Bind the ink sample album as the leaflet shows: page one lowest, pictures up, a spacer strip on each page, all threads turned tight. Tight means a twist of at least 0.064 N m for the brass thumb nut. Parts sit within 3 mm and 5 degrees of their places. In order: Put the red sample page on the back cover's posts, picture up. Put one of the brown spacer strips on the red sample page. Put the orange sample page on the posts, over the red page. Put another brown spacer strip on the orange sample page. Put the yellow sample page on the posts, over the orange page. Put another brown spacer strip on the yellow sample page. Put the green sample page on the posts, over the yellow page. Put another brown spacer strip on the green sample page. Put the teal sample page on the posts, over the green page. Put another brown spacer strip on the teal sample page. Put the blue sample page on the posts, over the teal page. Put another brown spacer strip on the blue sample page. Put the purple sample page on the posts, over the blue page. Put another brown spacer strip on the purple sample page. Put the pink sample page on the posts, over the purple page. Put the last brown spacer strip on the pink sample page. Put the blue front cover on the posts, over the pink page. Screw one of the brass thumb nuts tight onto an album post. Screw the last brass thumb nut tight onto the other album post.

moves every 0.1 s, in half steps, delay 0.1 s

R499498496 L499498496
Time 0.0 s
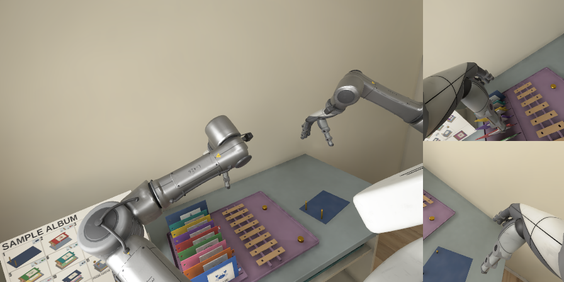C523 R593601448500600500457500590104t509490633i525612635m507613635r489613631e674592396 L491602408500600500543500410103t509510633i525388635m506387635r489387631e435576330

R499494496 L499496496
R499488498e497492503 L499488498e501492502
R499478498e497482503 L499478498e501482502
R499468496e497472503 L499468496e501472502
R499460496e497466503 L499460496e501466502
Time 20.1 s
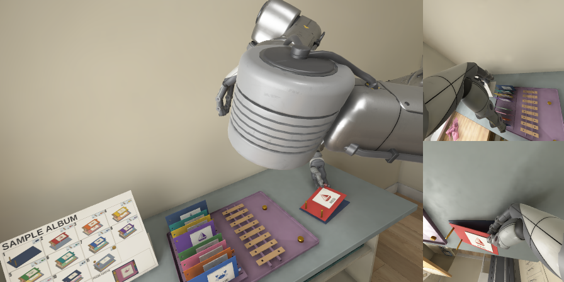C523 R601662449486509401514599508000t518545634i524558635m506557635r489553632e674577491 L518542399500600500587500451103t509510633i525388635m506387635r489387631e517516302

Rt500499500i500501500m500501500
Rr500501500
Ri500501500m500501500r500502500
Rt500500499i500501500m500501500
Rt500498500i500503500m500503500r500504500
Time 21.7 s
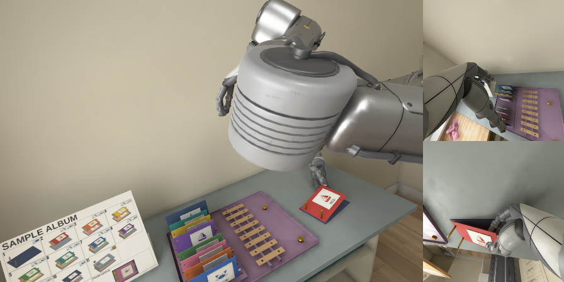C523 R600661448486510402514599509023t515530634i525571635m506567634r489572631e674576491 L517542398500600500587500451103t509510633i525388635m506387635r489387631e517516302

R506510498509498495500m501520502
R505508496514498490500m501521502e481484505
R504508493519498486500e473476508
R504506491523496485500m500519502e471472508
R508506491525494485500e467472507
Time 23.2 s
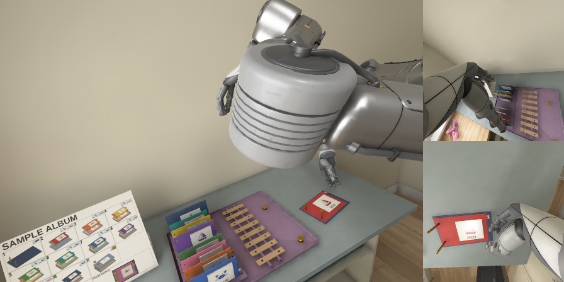C523 R609653445494550414517586549027t515530634i525571635m507575636r489572631e674553495 L518542399500600500587500451103t509510633i525388635m506387635r489387631e517516302

R385484475533482507500
R376490473538480508500m500499500e355498487
R375492471540480509500
R375492469540480509500
R377494469540480509500
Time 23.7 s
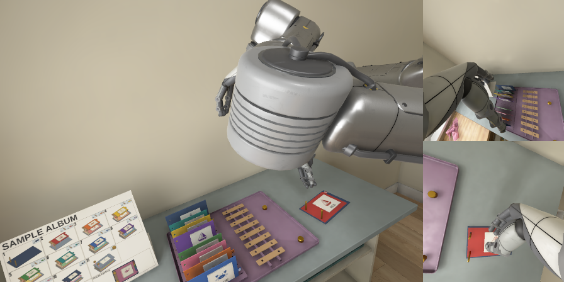C523 R580649439503573432500568573025t515530634i525571635m507571635r489572631e644552493 L517542399500600500587500451103t509510633i525388635m506387635r489387631e517516302

R377494469540480509500
R375496469540480509500
R375496469542480509500
R377496469543480511500
R379496468541482511500
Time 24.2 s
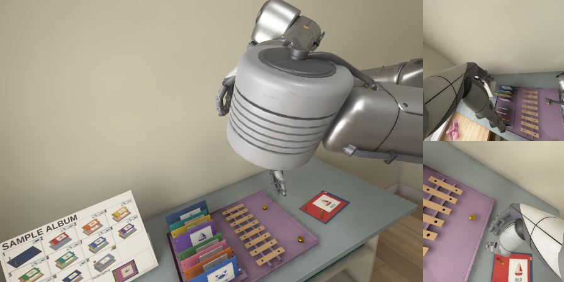C523 R547649433506592462480538590025t515530634i525571635m507571635r489572631e608551476 L517542398500600500587500451103t509510633i525388635m506387635r489387631e517516302

R381500469538482510500
R388504472538482510500
R410516478532484510500
R437528485523488508500
R467534493
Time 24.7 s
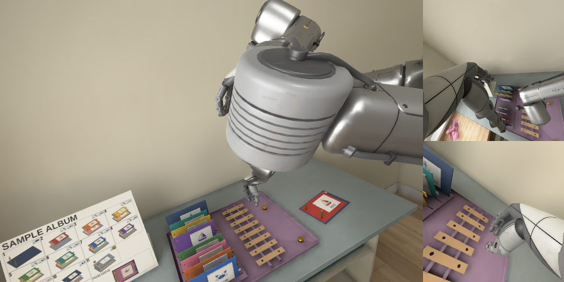C523 R516651426502600495463506593025t515530634i525571635m507571635r489572631e585553450 L517542398500600500587500451103t509510633i525388635m506387635r489387631e517516302

R489530499505498503500
R502518501
hold
hold
hold
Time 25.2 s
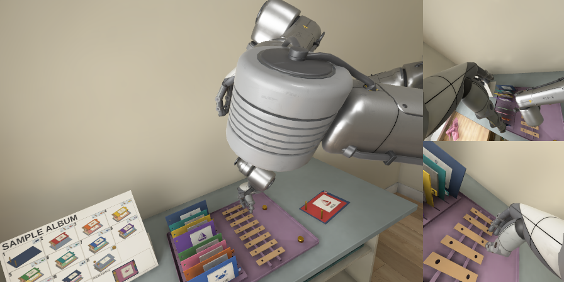C523 R512657426500600500461500592025t515530634i525571635m507571635r489572631e582558444 L517542398500600500587500451103t509510633i525388635m506387635r489387631e517516302

hold
hold
R505498503
hold
R502498501
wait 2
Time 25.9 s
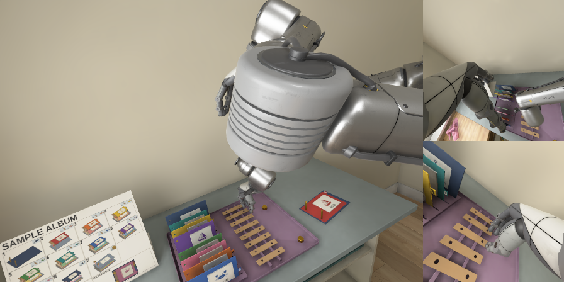C523 R512657426500600500460500592025t515530634i525571635m507571635r489572631e582558444 L517542398500600500587500451103t509510633i525388635m506387635r489387631e517516302

R504508501
R504520501
R504534501
R504540499
R504538499
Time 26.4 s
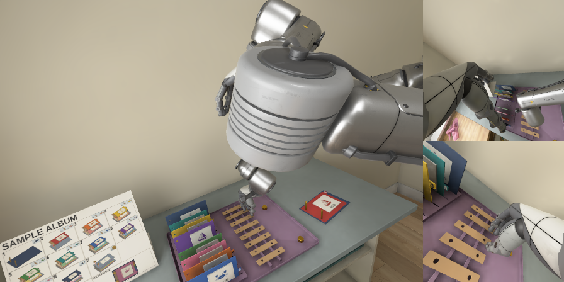C523 R512662426500600500461500592025t515530634i525571635m507571635r489572631e582561443 L517542398500600500587500451103t509510633i525388635m506387635r489387631e517516302

R504530501
R504520501
R502510499
hold
hold
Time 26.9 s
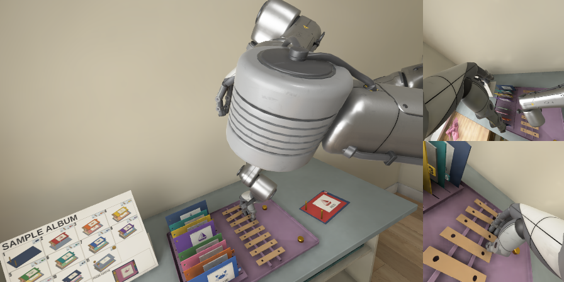C523 R512668426500600500460500592025t515530634i525571635m507571635r489572631e582566441 L517542398500600500587500451103t509510633i525388635m506387635r489387631e517516302

hold
hold
hold
hold
Ri500501500m500499500r500499500
Rt501504500i500497500m500496500r500496500
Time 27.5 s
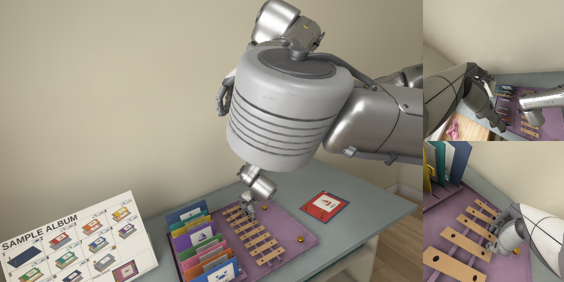C523 R512668426500600500460500592025t515530634i525571635m507571635r489572631e582566441 L517542398500600500587500451103t509510633i525388635m506387635r489387631e517516302

Rt501505500i500496500m500495500r500495500
Rt501505500i500496500m500495500r500495500
Rt501506500i500496500m500495500r500495500
Rt500501500i500496501m500499500r500495500
Rt500503499i500501500m500498499r500495500
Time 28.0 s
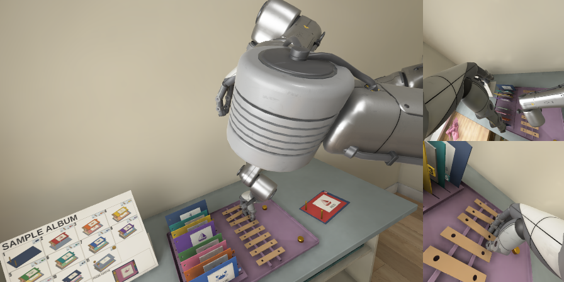C523 R512668426500600500460500592018t515532635i525567635m507566636r489565631e582566441 L517542398500600500587500451103t509510633i525388635m506387635r489387631e517516302

Rt501510497i499497498m500497498
Rt502518495i499493497m500495498
Rt502523493i499490497m500493498
Rt502522493m499493497
R502498501t502521493i499490497m499492497
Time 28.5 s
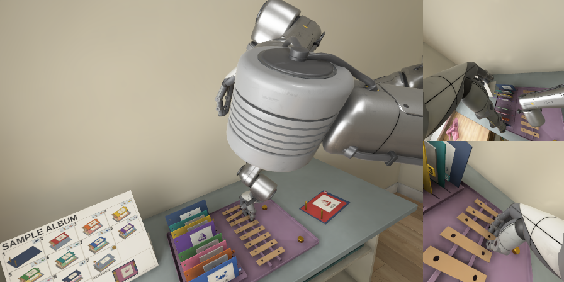C523 R512668426500600500460500592015t516534634i525566635m507565636r489560631e582566441 L517542398500600500587500451103t509510633i525388635m506387635r489387631e517516302

R502494501t502520493
R502482499t502520493
R504466499t502520493i498489496
R512446497500504500500t501519493m500491496
R521432494500510500500t501519493
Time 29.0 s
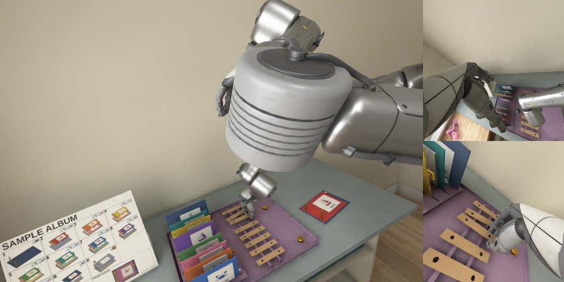C523 R512665426500600500461500592015t516535634i525566635m506566636r489560631e582564442 L517542398500600500587500451103t509510633i525388635m506387635r489387631e517516302

R545440489500526500500t501519493
R572456484500540500500t501520494
R592472480499552498500t501520494
R604484477499558498500t501520494
R607492476499560498500t501520494
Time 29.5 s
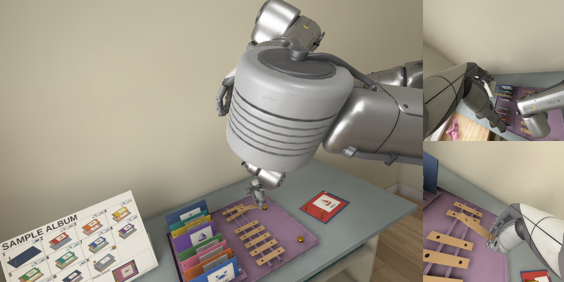C523 R526652423499600500487500599015t516535634i524566635m507565636r489560631e583555447 L517542398500600500587500451103t509510633i525388635m506387635r489387631e517516302

R609492473499560498500t501520494
R609490473499562496500t501520494
R609490475499562496500t501520493e516518518
R607492476499562496500t501520493e513506517
R607492476499562496500t501520493i499490497e511494516
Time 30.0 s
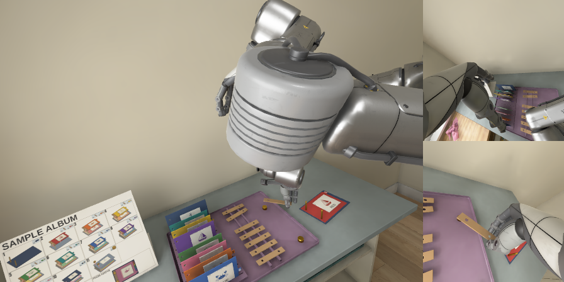C523 R554650417498600500541501591015t516535635i524566635m507565636r489560631e587559453 L517542398500600500587500451103t509510633i525388635m506387635r489387631e517516302

R605492474499560496500t501520493e517500522
R601496475499556496500t501520493
R582506481499546498500t501519493
R557516488499532498500t501519493
R531520493499516496500t500519493
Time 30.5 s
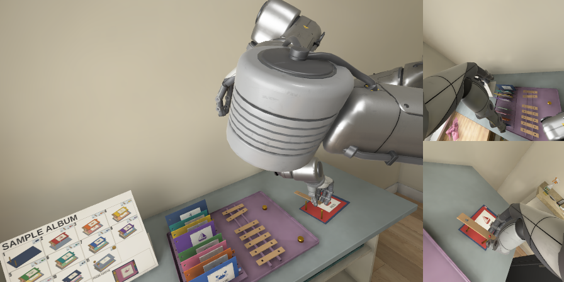C523 R580649411498600500580501560015t516535634i525566635m507566636r489560631e593560459 L517542398500600500587500451103t509510633i525388635m506387635r489387631e517516302

R512518497499506498500t500519493
R503510497499502498500t500519493
Rt500519494
R502498499t500519494
Rt500519494
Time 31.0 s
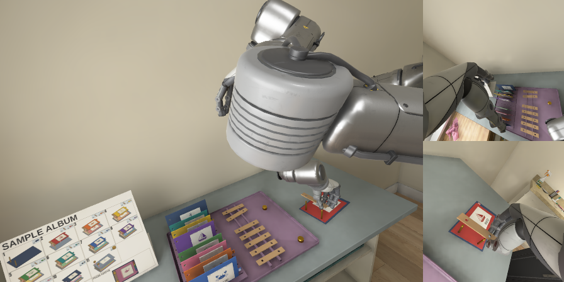C523 R583652411500600500584500554015t516535634i525566635m507566636r489560631e594564460 L517542398500600500587500451103t509510633i525388635m506387635r489387631e517516302

Rt500519494
R502504499502498499500t500519494
R502510499503496497500t500519494
R500518500502494493500t500519494
R501524502504494493500t500519494
R502522501t500519494
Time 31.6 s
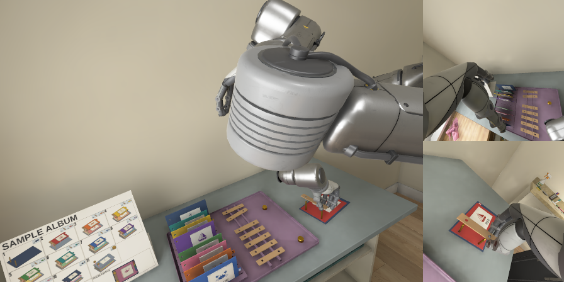C523 R583655411503600501583497556015t516535634i525566635m507565636r489560631e593566458 L517542398500600500587500451103t509510633i525388635m506387635r489387631e517516302

R502518499t500519494
R502516499t500519494
R504514499t500519494
R502510499t500519494
R502506499t500519494
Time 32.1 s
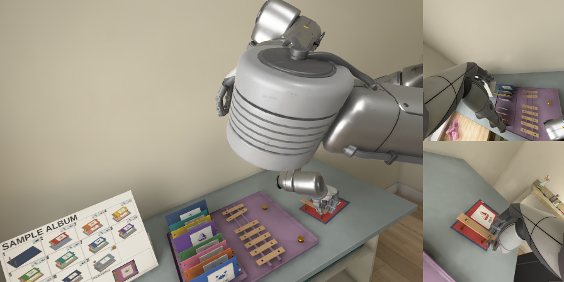C523 R584660411505600503582494557015t516535634i525566635m507565636r489560631e592569456 L517542398500600500587500451103t509510633i525388635m506387635r489387631e517516302

Rt500519494
Rt500519494
Rt500519494
Rt500519494
R502500499t499519494
R502504499t499519494
R502508499t499519494
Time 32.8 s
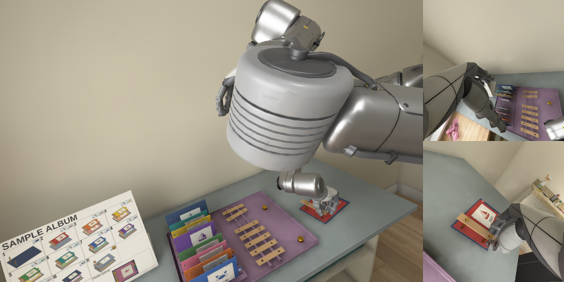C523 R583661411505600503582494557015t516535634i525566635m507565636r489560631e592570456 L517542398500600500587500451103t509510633i525388635m506387635r489387631e517516302

R502514499t499519494
R502518499t499519494
R502522499t499519494
R502522499t499519494
R502516499t499519494
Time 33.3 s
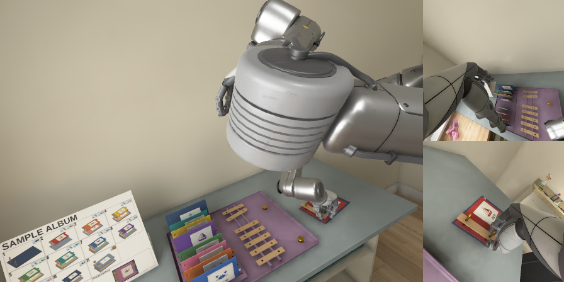C523 R583666411505600503582494557015t516535634i525566635m507565636r489560631e593573455 L517542398500600500587500451103t509510633i525388635m506387635r489387631e517516302

R502510499t499519494
Rt499519494
Rt499519494
Rt499519494
Rt499519494
Rt499514495i499492497m499493497
Rt500505499i500497499m500498499
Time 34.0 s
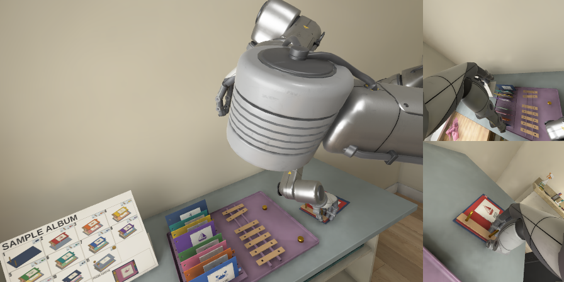C523 R583668411505600503582494557015t516535634i525566635m507565636r489560631e593575454 L517542398500600500587500451103t509510633i525388635m506387635r489387631e517516302

Rt500499500i500501500m500501500
Rr500501500
Ri500501500m500501500r500502500
Rt500500499i500501500m500501500r500502500
Rt500498500i500503500m500503500r500504500
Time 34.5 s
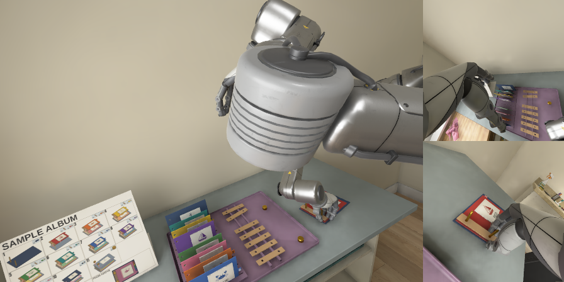C523 R583668411505600503582494557019t516533634i525568635m507567636r489562631e593575454 L517542398500600500587500451103t509510633i525388635m506387635r489387631e517516302

Rt499495500i500505500m500506500r500507500
Rt499496500i500504500m500504499r500509500
Rt500498500i500501500r500507500
hold
Rt500501500
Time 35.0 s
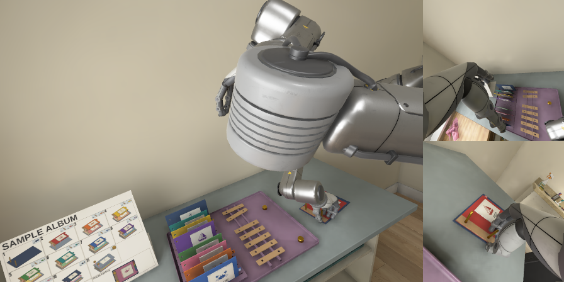C523 R583668411505600503582494557027t515528634i525572635m507572635r489572631e593575454 L517542398500600500587500451103t509510633i525388635m506387635r489387631e517516302

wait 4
R502494499
R502484499
R502470499
R500448500500498500500
R495430497501496502500
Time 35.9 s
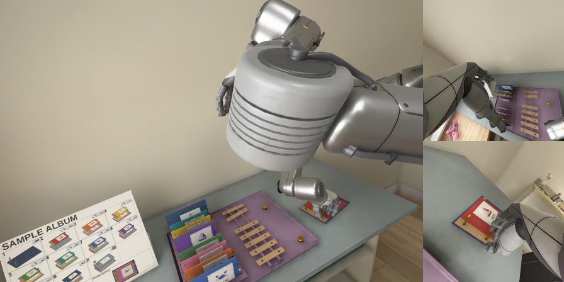C523 R583664411504600503582495557026t515529634i525572635m507572635r489573631e593573455 L517542398500600500587500451103t509510633i525388635m506387635r489387631e517516302

R474426489502490506500
R452430478503480510500
R426446465504468515500
R404462457506460521500
R395470453505458526500
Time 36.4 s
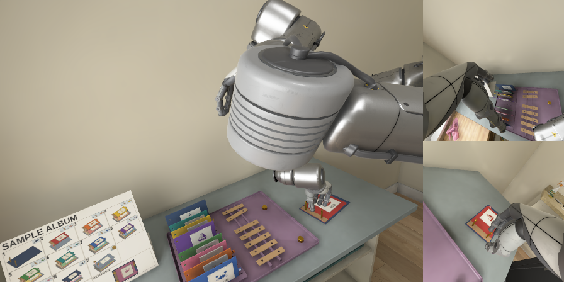C523 R570647405494600505570500572026t515529634i525572635m507572635r489573631e586559451 L517542398500600500587500451103t509510633i525388635m506387635r489387631e517516302

R393470454506456527500
R393470454506454527500
R393472454506454527500
R394472455506454527500
R392472456504454528500
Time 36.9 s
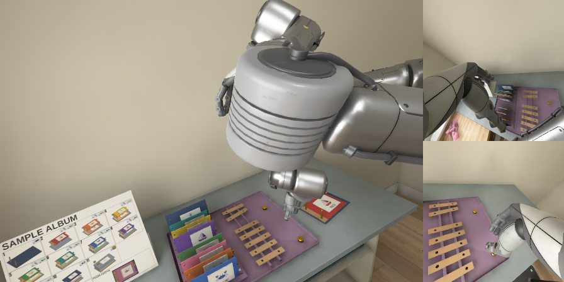C523 R540640392470595502535509593026t515529634i525572635m507572635r489573631e576549433 L517542398500600500587500451103t509510633i525388635m506387635r489387631e517516302

R392472456504454528500
R392472458504454528500
R392472458506456527500
R392472458506454527500
R395474459504454528500
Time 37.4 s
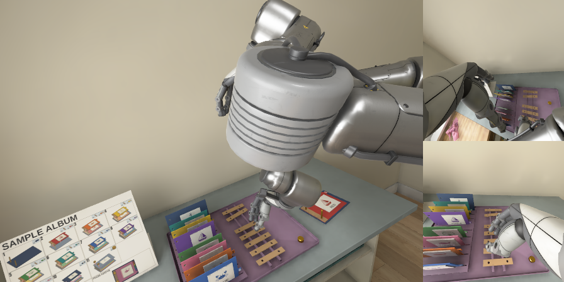C523 R510633380451587490492507599026t515529634i525572635m507572635r489573631e572542421 L517542398500600500587500451103t509510633i525388635m506387635r489387631e517516302

R398478463503458526500
R418496469502466522500
R442512479503474518500
R470524490501484510500
R491524498
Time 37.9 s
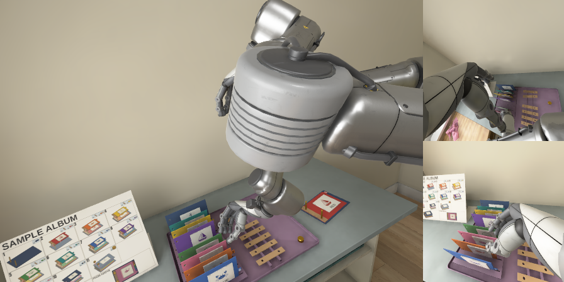C523 R488631370442578475461500592026t515529634i525572635m507572635r489573631e571543414 L517542398500600500587500451103t509510633i525388635m506387635r489387631e517516302

R502516501
hold
hold
R502498501
R502500501501500502500t500501500i500499500m500499500r500498500
R504504499503500503500t501505500i500495500m500496500r500495500
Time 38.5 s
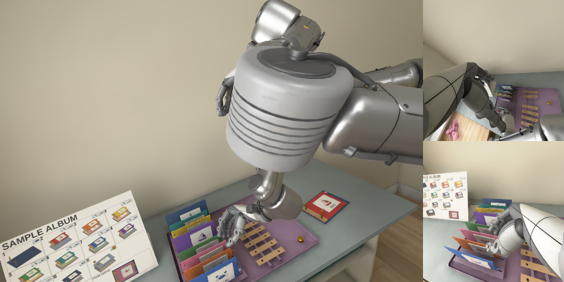C523 R487634370441577474460500592026t515529634i525572635m507572635r489572631e571546413 L517542398500600500587500451103t509510633i525388635m506387635r489387631e517516302

R507508494505502503500r500495500
R509516489508502506500t501504500i500496500m500496500r500496500
R511522488510502507500i500499500m499500500e499534475
R508526491507500504500t500508498i500496499m500498500e501546487
R504524499t500501500i500499500e504540501
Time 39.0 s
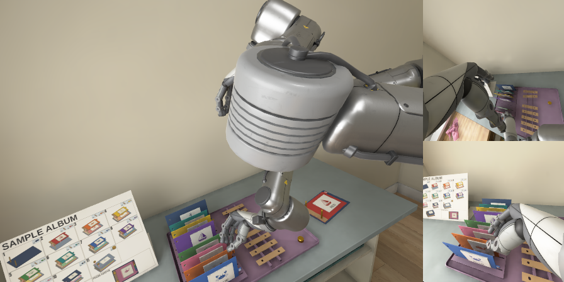C523 R489639368438576480461493592016t516535634i525566635m506568635r489566631e570550409 L517542398500600500587500451103t509510633i525388635m506387635r489387631e517516302

R502524501t500504499i500497499e505538505
R503520503t499497501i500501500e505534505
R503518503e503534503
R502512506i500502501e504530507
R501510504e507528510
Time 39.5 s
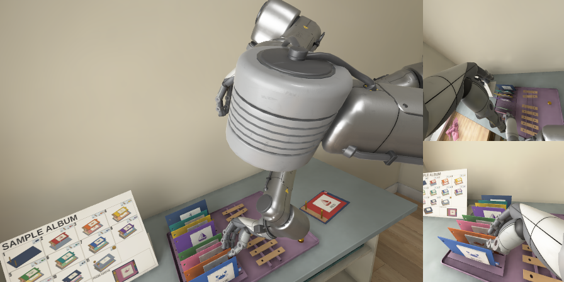C523 R488645368438576480461492592013t516536634i525565635m507566635r489566631e571559410 L517542398500600500587500451103t509510633i525388635m506387635r489387631e517516302

R501510504e505526505
R503508503e502520499
Re502510501
hold
R504496499
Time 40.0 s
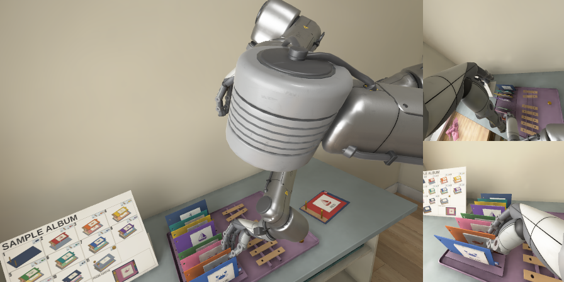C523 R488647369438576480461492592014t516536634i525566636m507566635r489566631e572563411 L517542398500600500587500451103t509510633i525388635m506387635r489387631e517516302

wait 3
R504496499t500499500
hold
hold
Rt500498501
hold
Rt500502500i500496500m500497500r500496500
Rt501505500i500495500m500496500r500495500
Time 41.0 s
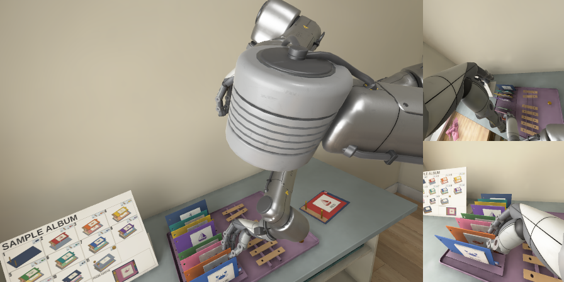C523 R488647369438576480461492592013t516536635i525566636m507566635r489566631e572563411 L517542398500600500587500451103t509510633i525388635m506387635r489387631e517516302

Rt501505500i500494500m500496500r500494500
Rt501504500i500494500m500496500r500494500
Rt501504500i500494500m500496500r500494500
Rt501504500i500499499m500495500r500499500
Rt500501500m500495500
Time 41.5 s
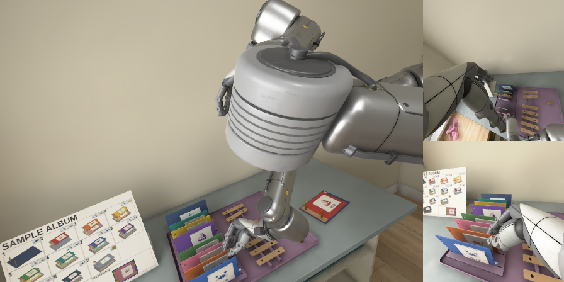C523 R488647369438576480461492592000t517542635i525558636m507559635r489558632e572563411 L517542398500600500587500451103t509510633i525388635m506387635r489387631e517516302

Rt500504499i499495499m500500499r500497499
Rt501511496i498490498m499498498
Rt502519492i498487495m499496497r500496498
Rt502520492i497487495m500495498r500495498
Rt502520492m500495498
R502492499t502519492i497487495r500496498
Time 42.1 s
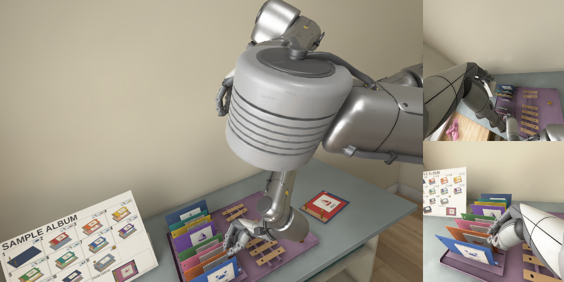C523 R488647369438576480461492592000t517544634i525557636m506558635r489558632e572563411 L517542398500600500587500451103t509510633i525388635m506387635r489387631e517516302

R502484499t502519493
R504464499t502519493
R506438500t502520492
R505412503t502520492r500498499
R503390503t501520492
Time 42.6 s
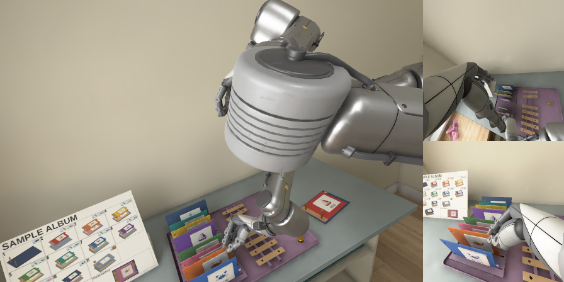C523 R488640368438576480461492592000t517544634i525557636m506557635r488557631e572558413 L517542398500600500587500451103t509510633i525388635m506387635r489387631e517516302

R508384506498500499500t501520492
R520392513495500495500t501520492
R542412532487502491500t501520492
R569436551475502484500t501520492e538462610
R580458560470500482500t501520492e552500633
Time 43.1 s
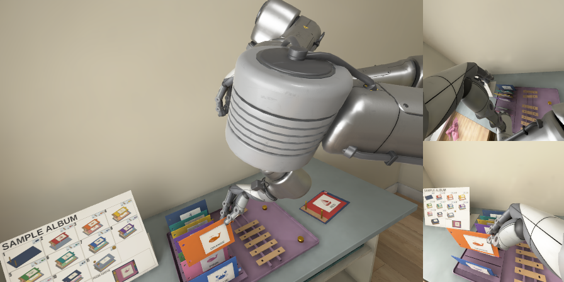C523 R493613371440577477461497592000t517544634i525557636m506557635r488557631e573537424 L517542398500600500587500451103t509510633i525388635m506387635r489387631e517516302

R554478545480500487500t501520492e538518589
R522492519t501520492
R504500499t501520491
Rt501520491
Rt501520492r500499500
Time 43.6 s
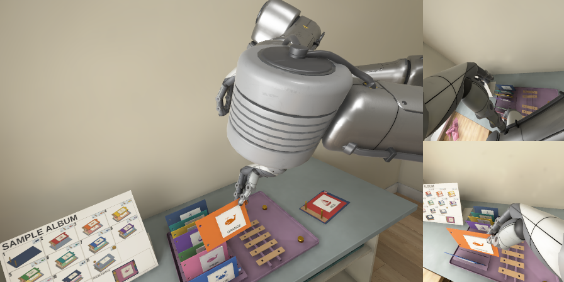C523 R504608380447578466462514591000t517544634i525557636m506557635r488557631e580537442 L517542398500600500587500451103t509510633i525388635m506387635r489387631e517516302

Rt501520492
Rt501520492
Rt500520492r500498499
R503498503t500520492
Rt500520492
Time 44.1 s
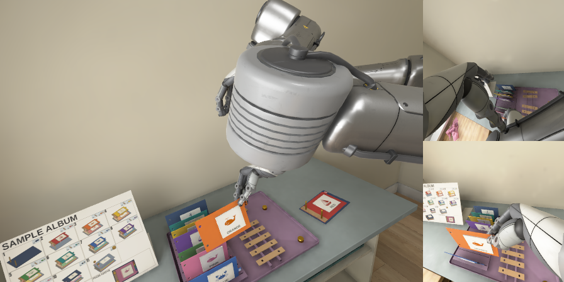C523 R504608379447578466462514591000t517544634i525556636m506557635r488557631e580537442 L517542398500600500587500451103t509510633i525388635m506387635r489387631e517516302

Rt500520492
R504498501t500520492
Rt500520492
Rt500520492 L502496501
Rt500520492 L497480503
R505498503t500520492 L487460506
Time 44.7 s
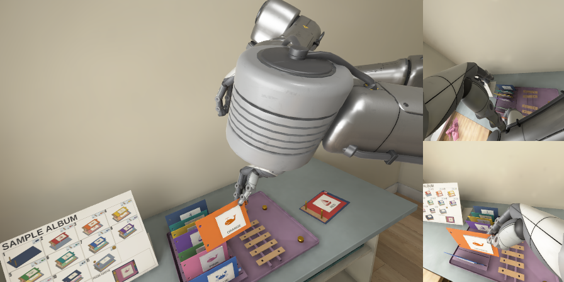C523 R504608380447578466462514591000t517544634i525556636m506557635r488557631e580537443 L517542398500600500587500451103t509510633i525388635m506387635r489387631e517516302

R515490510496500499500t500520492 L474430512
R531478520490500495500t500520492 L463404517
R555462540482500488500t500520492r500499500 L457384523
R576452555475502484500t500520492 L455380523
R589456564470502482500t499520492 L456382521
